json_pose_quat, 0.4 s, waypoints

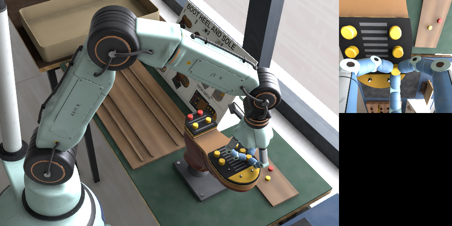R 417 -223 1032, 1 0 -100, 87 -49 1, 11, tips 0 -13 132, 11 7 132, -12 6 131. Base. Camera -129 -738 1947, 35 60 -72, 86 -50 1
{"arm": {"position": [0.417, -0.223, 1.032], "rotation": [0.002, 0.863, 0.505, 0.002], "gripper": 0.011, "thumb": [0.000, -0.013, 0.132], "index": [0.011, 0.007, 0.132], "middle": [-0.012, 0.006, 0.131]}, "base": [0.000, 0.000, 0.000]}

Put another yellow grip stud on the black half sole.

{"arm": {"position": [0.417, -0.223, 1.025], "rotation": [0.000, 0.861, 0.509, 0.005], "gripper": 0.000, "thumb": [0.000, -0.009, 0.128], "index": [0.005, 0.003, 0.128], "middle": [-0.005, 0.003, 0.126]}, "base": [-0.001, 0.000, 0.000]}
